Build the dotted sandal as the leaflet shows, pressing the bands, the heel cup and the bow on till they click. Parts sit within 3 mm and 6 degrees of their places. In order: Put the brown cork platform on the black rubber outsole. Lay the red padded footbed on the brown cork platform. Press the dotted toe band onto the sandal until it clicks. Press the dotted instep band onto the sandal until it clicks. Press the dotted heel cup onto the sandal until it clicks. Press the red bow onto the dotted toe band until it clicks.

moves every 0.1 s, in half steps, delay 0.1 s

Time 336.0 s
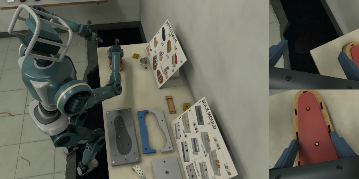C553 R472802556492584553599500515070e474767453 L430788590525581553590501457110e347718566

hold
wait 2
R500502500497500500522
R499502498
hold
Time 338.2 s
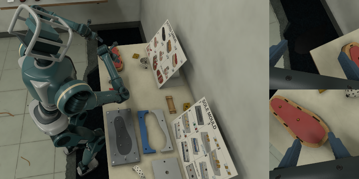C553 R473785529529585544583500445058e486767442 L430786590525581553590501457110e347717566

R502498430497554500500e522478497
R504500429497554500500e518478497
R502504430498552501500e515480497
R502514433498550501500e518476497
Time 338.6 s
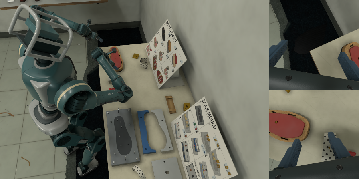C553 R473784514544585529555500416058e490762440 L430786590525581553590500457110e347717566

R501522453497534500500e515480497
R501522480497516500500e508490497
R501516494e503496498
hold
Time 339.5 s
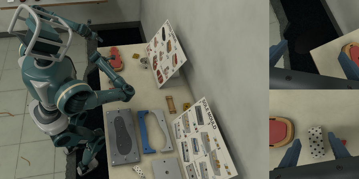C553 R473790506549585518535500406058e494758440 L430787590525581553590501457110e347717566

R500540500502506499500e504488502
R500538500e505486504
R502534499500502500500e507486503
R500526500e505486504
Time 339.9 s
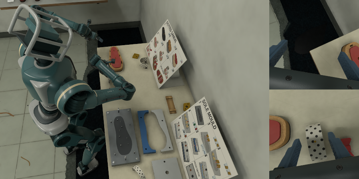C553 R473798506551585517531500405058e495755440 L430787590525581553590501457110e347717566

R498518501e502490503
Re503496500
hold
R500500500
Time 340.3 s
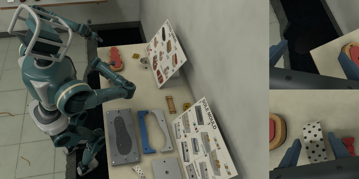C553 R474802506551585516530500405058e495753441 L430787590525581553590501457110e347717566

hold
R500500500500500500470
hold
hold
hold
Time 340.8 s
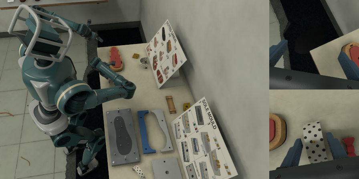C553 R473802506550585516530500405048e495753441 L430787590525581553590501457110e346717566

hold
hold
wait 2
R502474499500500500490e509470506
R502446499e518434515
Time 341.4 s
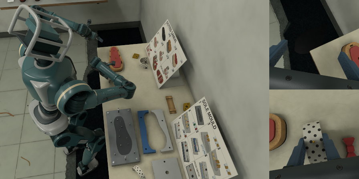C553 R473802506551585516530500405035e495753441 L430787590525581553590501457110e346717566

R502420499e519402521
R500410500498500501500e517392517
R500422500e510410510
R500446500e505434504
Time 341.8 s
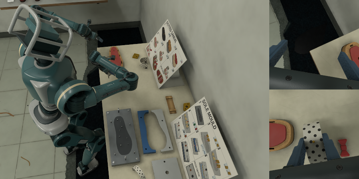C553 R474786506550585517530501405035e499734444 L430787590525581553590501457110e347717566

R500472500e499460506
Re498484504
hold
hold
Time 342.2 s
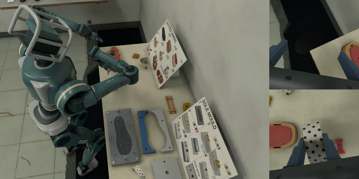C553 R473779506550585516530500405035e500725445 L430787590524581553590501457110e346718566

hold
B500502498
B501506495
B502510491
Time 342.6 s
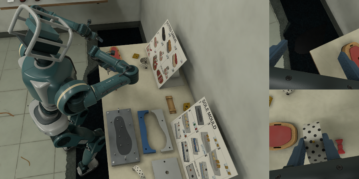C553 R473779506550585516530500405035e499725445 L430787590525581553590501457110e347717567

B503513487
B503517483
B504521480
B505524477
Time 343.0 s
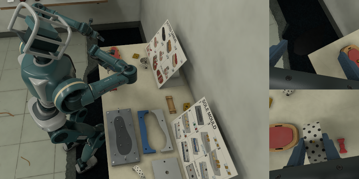C553 R473779508551585514526500404035e497725446 L433787594527581552589501454110e349717573

B505527474
B506529471
B506532469
B507534467
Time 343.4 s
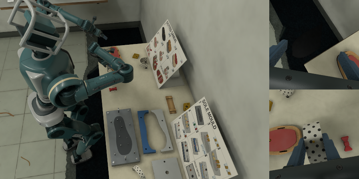C553 R473779511552585510519500402035e492725448 L440787600531581550585501447110e354717586

B507535466
B508536465
B508538464
B508538463
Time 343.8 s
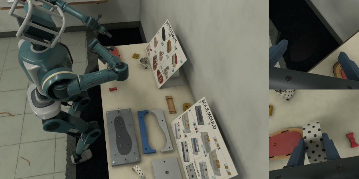C553 R473779516552585505508500400035e485725451 L449787608536581546579501438110e363717603

B508538463
R502500499 B508537464
B507536465
B507534467
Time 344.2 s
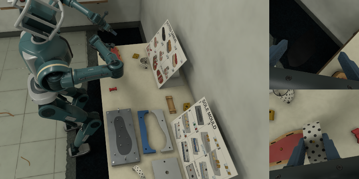C553 R474779521553585499498500400035e479725456 L459787615540581542572501431110e374717621

B507533468
B506531470
B505529472
B505526475
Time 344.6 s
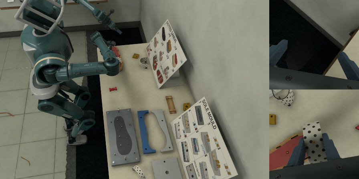C553 R475779526552585494487500401035e473725460 L471787621544581538564501423110e385717634

B505522478
B504519481
B503516485
B502512489
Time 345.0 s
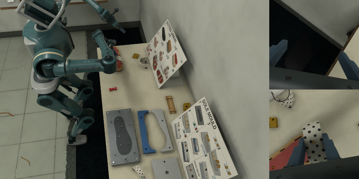C553 R476779529552585490480500402035e470725463 L479787624547581534558501419110e394717643

B501508492
B501505495
hold
hold
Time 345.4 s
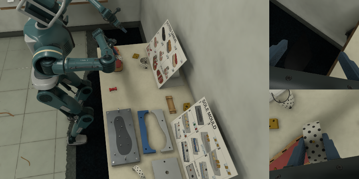C553 R476779530551585489478500403035e468725465 L482787625548581533556501417110e397717647

hold
R499500513500488500500
R497500527500476500500
R494500541500466500500
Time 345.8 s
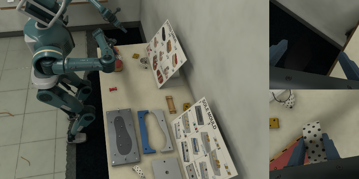C553 R476779531552585490481500402035e468725465 L482787625548581533556501417110e397717647

R493502546500460500500
R494520541500464500500
R495540531500472500500
R495550518500484500500
